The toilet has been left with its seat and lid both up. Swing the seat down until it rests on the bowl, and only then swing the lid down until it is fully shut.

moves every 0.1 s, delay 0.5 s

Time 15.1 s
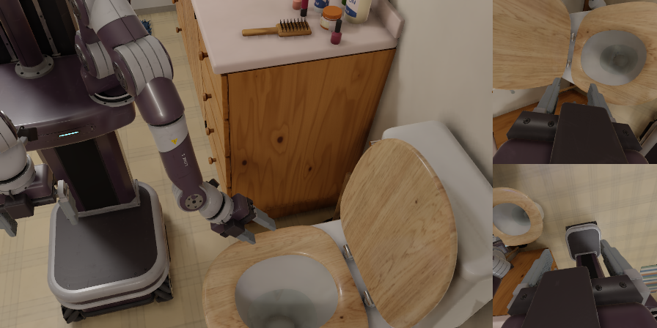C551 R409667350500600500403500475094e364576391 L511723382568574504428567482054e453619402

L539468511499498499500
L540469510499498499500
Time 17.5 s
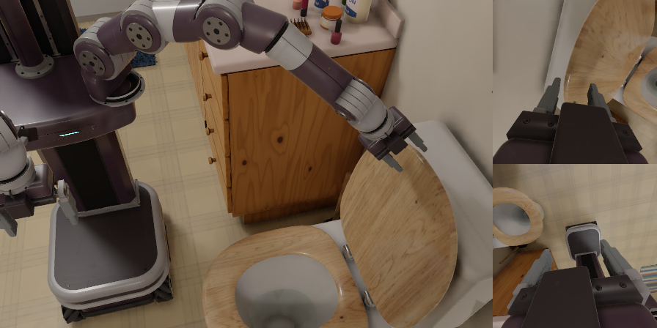C551 R409667350500600500403500475094e364576391 L587678401567574505431565467054e489605419

L509509502
L511512502
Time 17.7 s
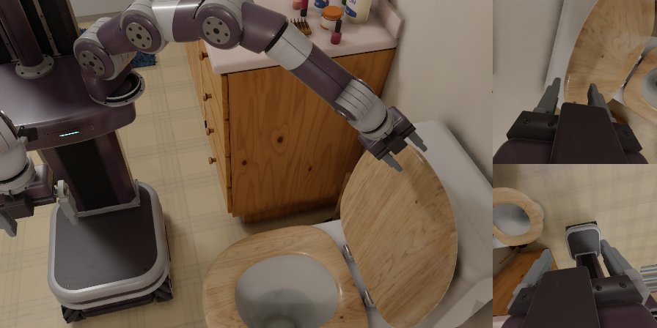C551 R409667350500600500403500475094e364576391 L587678401567574504431565467054e489605419

L510511501
L506506500500500499496
L501502500
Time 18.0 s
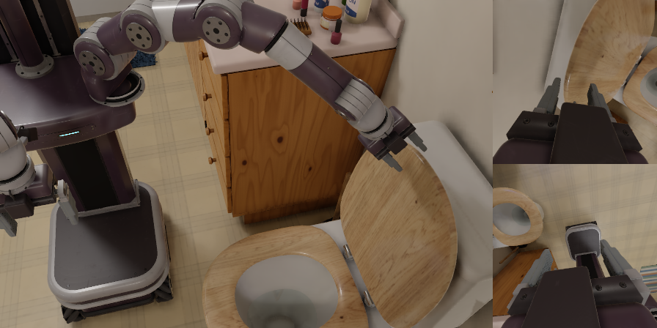C551 R409667350500600500403500475094e364576391 L587678401567574504431565467054e489605419

L494499499500501499496
L485497497
